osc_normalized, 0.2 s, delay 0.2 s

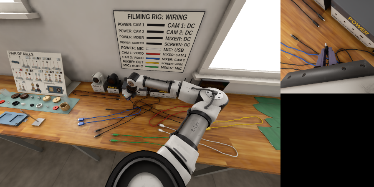R 721 154 937, 21 26 -94, 79 -61 1, 11. Base. Camera 251 10 1460, 71 8 -70, 12 -99 0

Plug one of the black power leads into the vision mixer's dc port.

[0.042, -0.226, -0.003, -0.012, -0.003, -0.302, 1.00, 0.000, 0.000, 0.000]
